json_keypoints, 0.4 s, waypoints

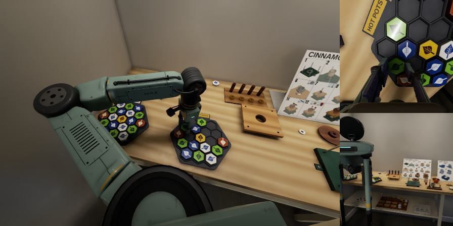R 537 -139 35, 0 0 -100, -99 -14 0, 41. Base. Head -10 52. Camera 230 -13 541, 61 -11 -79, -17 -98 0
{"arm": {"points": [537.3, -138.3, 155.0, 567.3, -134.3, 34.9, 507.1, -142.8, 35.0]}, "base": [0.0, 0.0, 0.000], "head": [-0.174, 0.905]}

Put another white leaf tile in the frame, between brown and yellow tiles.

{"arm": {"points": [539.1, -138.8, 157.7, 574.1, -133.4, 37.8, 504.4, -143.5, 37.6]}, "base": [0.1, 0.4, 0.000], "head": [-0.173, 0.901]}
